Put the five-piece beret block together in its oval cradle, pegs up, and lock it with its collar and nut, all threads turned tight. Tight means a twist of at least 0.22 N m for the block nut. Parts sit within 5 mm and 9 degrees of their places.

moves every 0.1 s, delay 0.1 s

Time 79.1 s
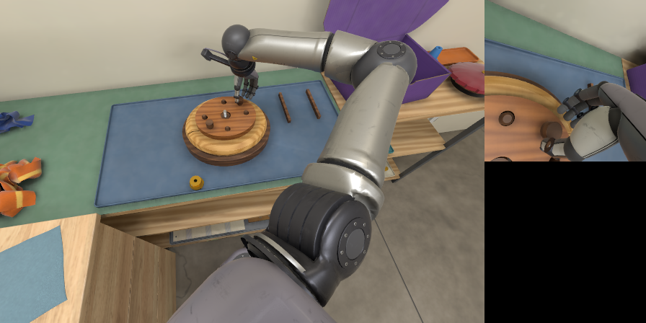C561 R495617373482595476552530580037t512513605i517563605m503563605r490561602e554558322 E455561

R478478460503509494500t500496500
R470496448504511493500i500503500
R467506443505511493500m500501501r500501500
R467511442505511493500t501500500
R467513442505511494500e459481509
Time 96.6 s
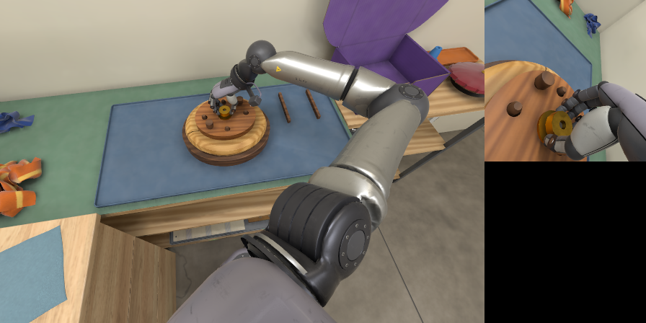C561 R482621358501600500401501513027t511519604i518559605m503559606r490553602e566574315 E455561

R501500500500438500500t500497500i500503500m500504500r500504500e459464527
R500499501500431501500t501493500i500507500m500507500r500510500
R499499500500428501500m501507500r500511500
R497498500500427501500m501506500r500510500
R497498500500427501500t501498500m501502500
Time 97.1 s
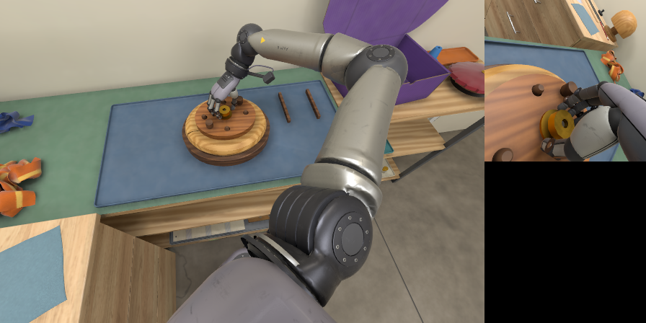C561 R483622358501600500424501436041t511513604i518566606m503567606r490563603e549561325 E455561

R498498500499427500500m500499500
R499499500500427500500
R500499500500427499500i499500500
R500499500500427499500
R500499500500427499500
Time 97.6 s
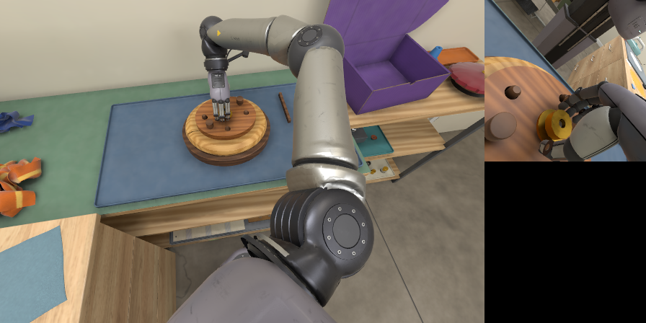C561 R483622358499600501519501402044t512511604i518568606m503568606r490568603e525557330 E455561

R499499500500427499500
R499498500501427500500e494479495
R499498500501427500500
R499498500501427500500
R499499499500427499500
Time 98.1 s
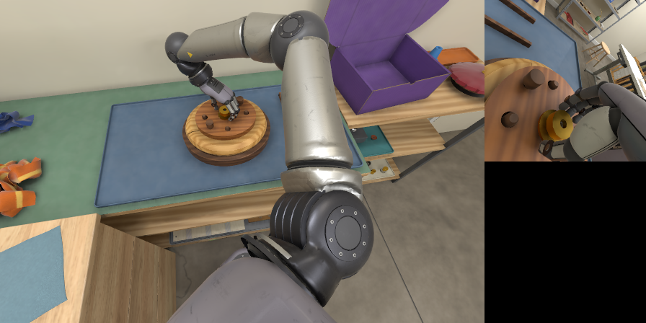C561 R483622359499600501595501468044t512511604i517568606m503568606r490568603e518551329 E455561

R499499499500427499500
R498499498500427499500
R498499498500427499500
R498499497500427500500
R499499497500427500500e569523486
